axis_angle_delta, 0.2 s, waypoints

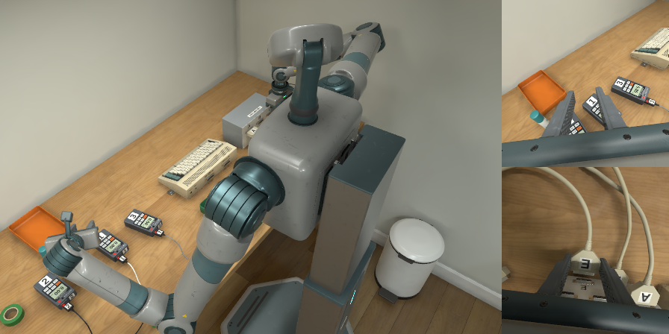R 410 -534 76, -1 0 -100, 6 100 0, 53. L 569 343 191, 62 -54 -58, -66 -75 0, 41. Base. Camera -263 686 1181, 40 -59 -70, -83 -56 0

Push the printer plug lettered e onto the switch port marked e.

right position: 1.7 0.0 -3.8; rotation: -0.43 -0.89 -0.16 0.4; gripper: 4.3
left position: 0.0 0.1 0.0; rotation: 0.13 0.06 -0.99 0.1
base: 0.0 0.0 0.0
